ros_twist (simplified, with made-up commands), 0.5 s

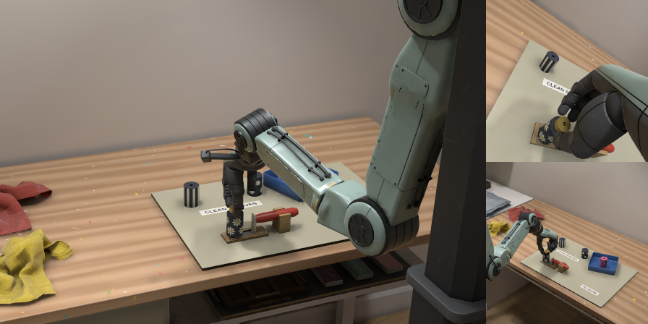R 609 88 92, 0 0 -100, 96 -28 0, 27, tips 19 33 149, 31 79 150, 9 79 150, -13 49 77. Base. Camera -832 725 933, 83 -37 -42, -40 -92 2

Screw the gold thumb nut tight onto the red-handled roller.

twist: {linear: {x: 0.001, y: -0.003, z: 0.000}, angular: {x: 0.00, y: 0.00, z: 0.00}}
gripper: {position: 0.018}
thumb: {thumb_x: 0.000, thumb_y: -0.002, thumb_z: 0.000}
index: {index_x: 0.000, index_y: -0.005, index_z: 0.001}
middle: {middle_x: 0.000, middle_y: -0.016, middle_z: 0.000}
ring: {ring_x: 0.000, ring_y: 0.000, ring_z: 0.000}
cmd_vel: {linear: {x: 0.000, y: 0.000}, angular: {z: 0.000}}
